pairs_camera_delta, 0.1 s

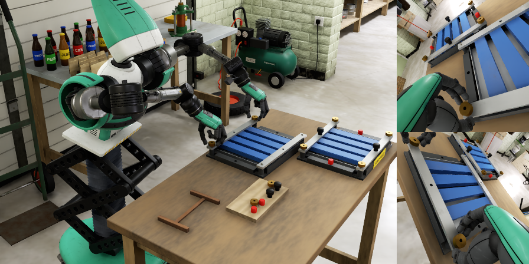R 48 35 1867, 0 89 45, 100 3 -5, 29, tips 15 25 124, 24 69 125, 7 69 125, -10 40 66, -21 39 60. L 227 -65 2063, -1 89 45, -92 -19 35, 29, tips 15 -25 124, 24 -69 125, 6 -69 125, -10 -41 66, -22 -39 59. Base. Camera 940, 0 -89 -45

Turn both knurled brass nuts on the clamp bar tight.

R: position x=+1 y=+1 z=-1 rotation rx=+0.6 ry=-21.7 rz=-11.0 grip=+1 thumb thumb_x=+0 thumb_y=+0 thumb_z=+0 index index_x=+0 index_y=+0 index_z=+0 middle middle_x=+0 middle_y=+0 middle_z=+0 ring ring_x=+0 ring_y=+0 ring_z=+0 little little_x=+0 little_y=+0 little_z=+0 | L: position x=+1 y=+1 z=+0 rotation rx=+0.4 ry=-21.8 rz=-11.3 grip=+1 thumb thumb_x=+0 thumb_y=+0 thumb_z=+0 index index_x=+0 index_y=+0 index_z=+0 middle middle_x=+0 middle_y=+0 middle_z=+0 ring ring_x=+0 ring_y=+0 ring_z=+0 little little_x=+0 little_y=+0 little_z=+0 | base forward=+0 left=+0 turn_left=+0.0
